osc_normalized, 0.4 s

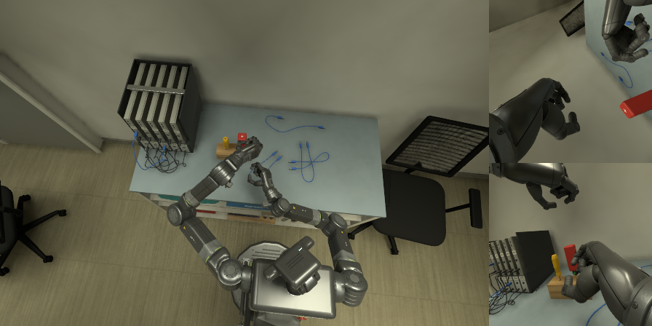R 501 198 191, 39 84 -39, 84 -16 51, 12, tips 17 28 106, 18 66 107, 6 44 75, -10 40 66, -21 39 60. L 582 209 360, 92 11 -37, -12 99 0, 11, tips 18 -28 106, 18 -66 108, 6 -43 74, -10 -40 66, -21 -39 60. Base. Camera 99 184 1354, 35 3 -93, 10 -99 1

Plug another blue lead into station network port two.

[0.028, -0.063, -0.031, -0.067, 0.024, 0.000, 0.75, 0.000, 0.000, 0.000, 0.000, 0.000, 0.000, 0.000, 0.000, 0.000, 0.000, 0.000, 0.000, 0.000, 0.000, 0.000, 0.000, 0.002, 0.000, 0.000, 0.000, 0.000, 0.76, 0.000, 0.000, 0.000, 0.000, 0.000, 0.000, 0.000, 0.000, 0.000, 0.000, 0.000, 0.000, 0.000, 0.000, 0.000, 0.001, -0.002, 0.000]
